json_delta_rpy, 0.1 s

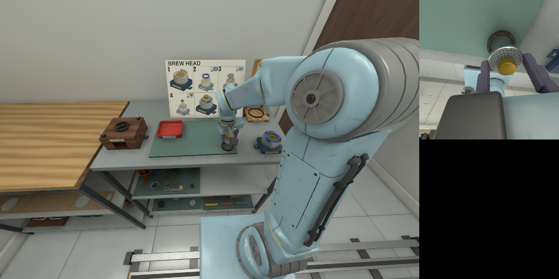R 430 102 73, 0 1 -100, 40 -92 -1, 52. Base. Camera 20 181 516, 68 -3 -73, -4 -100 0

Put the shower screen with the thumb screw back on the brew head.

{"arm": {"position": {"x": -0.1, "y": -12.0, "z": 12.5}, "rotation": {"roll": 0.0, "pitch": 0.5, "yaw": 0.8}, "grip": 0.65}}
